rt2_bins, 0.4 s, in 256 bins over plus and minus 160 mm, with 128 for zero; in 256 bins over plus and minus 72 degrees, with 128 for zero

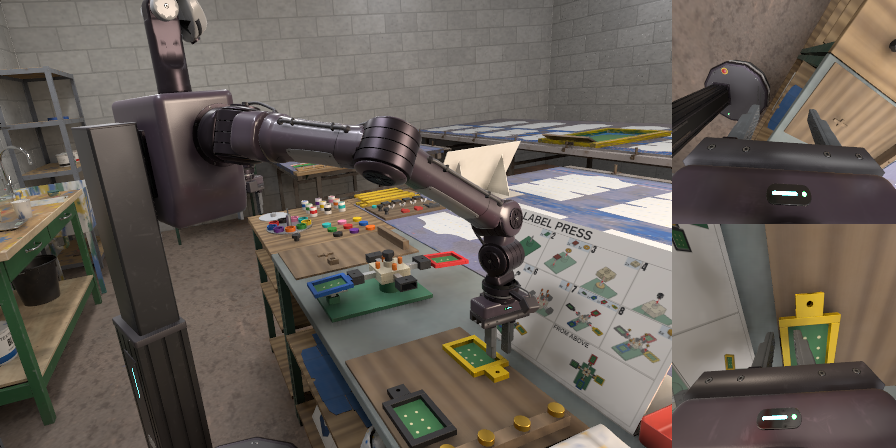R 386 -591 36, 0 0 -100, -92 39 0, 27. L 356 287 212, 0 0 -100, 100 5 0, 70. Base. Camera -350 -961 575, 63 72 -29, 73 -67 -9

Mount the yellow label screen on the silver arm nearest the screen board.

0 127 128 119 128 128 128 192 128 128 128 128 128 128 92 128 128 128
